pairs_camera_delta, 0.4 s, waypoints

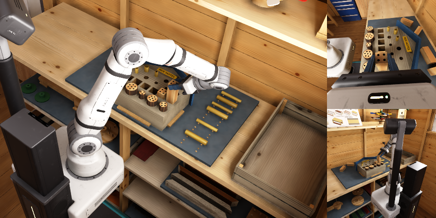R 44 -98 1471, -70 5 71, 57 -56 60, 33. Base. Camera 2049, 9 -70 -71

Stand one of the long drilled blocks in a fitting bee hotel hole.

position x=-4 y=+29 z=+29 rotation rx=+0.0 ry=+0.4 rz=+0.3 grip=-33 | base forward=+0 left=+0 turn_left=+0.0
